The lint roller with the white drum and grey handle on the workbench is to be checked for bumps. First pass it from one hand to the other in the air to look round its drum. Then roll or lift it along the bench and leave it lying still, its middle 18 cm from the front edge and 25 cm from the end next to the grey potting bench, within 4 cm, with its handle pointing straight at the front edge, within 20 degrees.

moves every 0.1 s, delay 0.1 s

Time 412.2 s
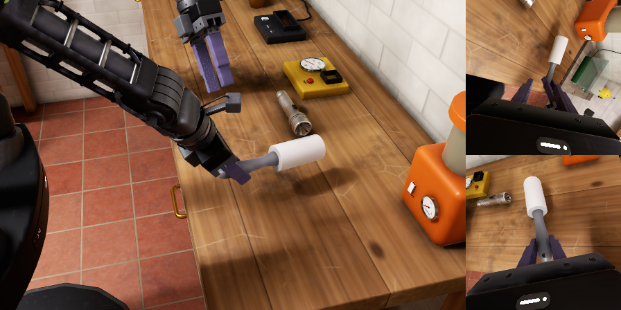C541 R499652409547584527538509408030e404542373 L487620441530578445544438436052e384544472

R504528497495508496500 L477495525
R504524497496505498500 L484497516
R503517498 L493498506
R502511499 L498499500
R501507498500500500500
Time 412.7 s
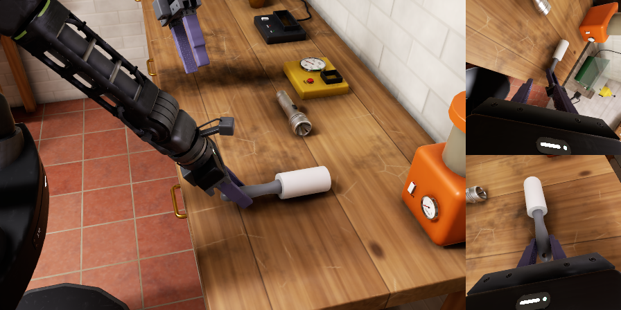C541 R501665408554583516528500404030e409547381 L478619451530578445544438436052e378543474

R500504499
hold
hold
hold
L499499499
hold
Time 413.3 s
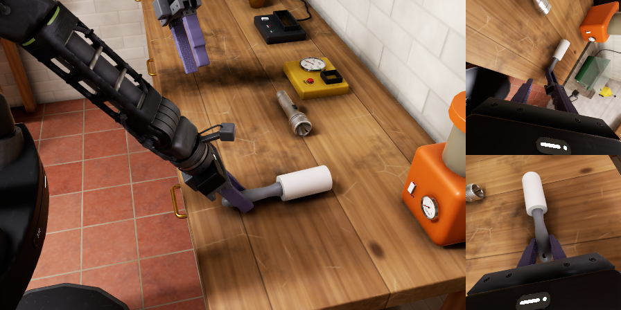C541 R502667408554583516528500404030e412548380 L478619451529578445545438435052e378543474

hold
hold
R499500499500500500530
hold
hold
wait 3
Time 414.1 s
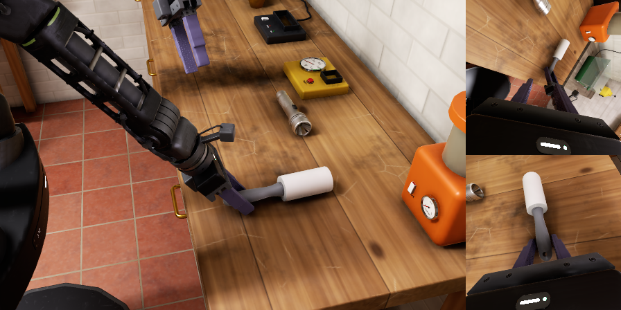C541 R502667407554583516528500404045e412548380 L478619451529578445545438435052e378543474

hold
hold
R498494499
R496483499
R492470497500499500500
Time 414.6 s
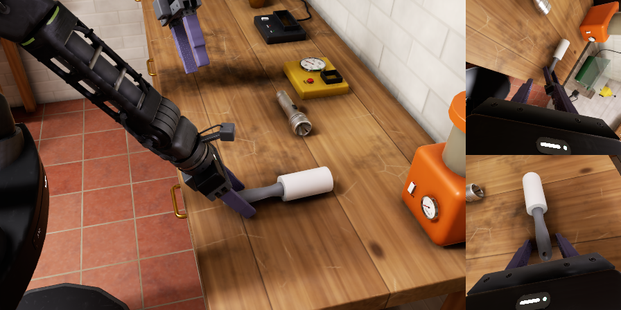C541 R501666407554583516528500404060e408547381 L478619451529578445545438435052e378543474

R487458496500497500500 L499499499
R483451496500494500500
R480450496500490500500
R479457495499489500500
R481465495499490500500
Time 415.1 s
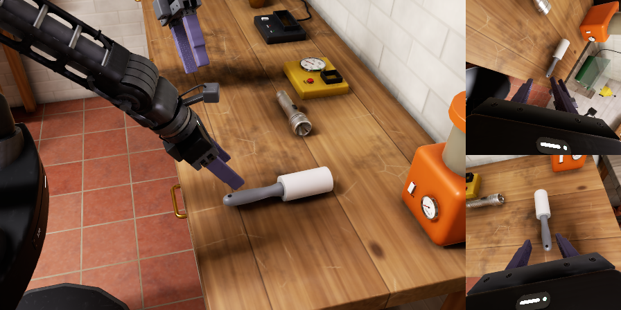C541 R493642406552583522539500408060e386540375 L478619451529578445545438435052e378543474

R487476497500493500500
R494489498
hold
hold
hold
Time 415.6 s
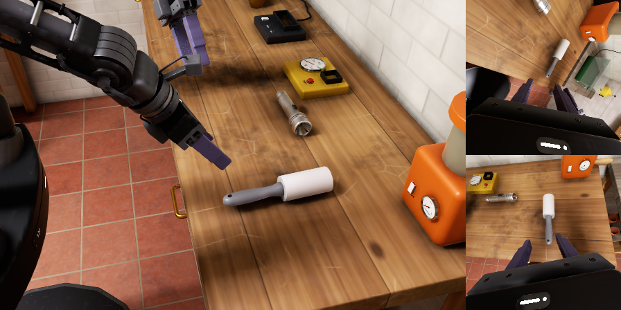C541 R488634405550583526547500412060e381539370 L478619451529578445545438435052e378543474

hold
hold
R499499498
hold
hold
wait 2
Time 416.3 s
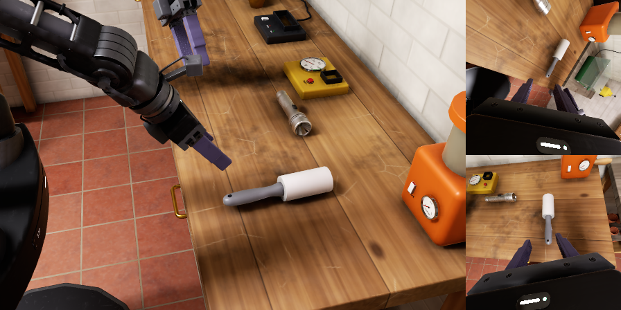C541 R489634405550583526547500412060e381539370 L478619451529578445545438435052e378543474

hold
hold
hold
hold
hold
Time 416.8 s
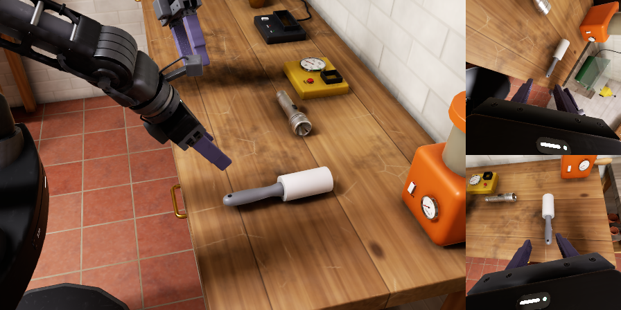C541 R489634405550583526547500412060e381539370 L478619451529578445545438435052e378543474

done
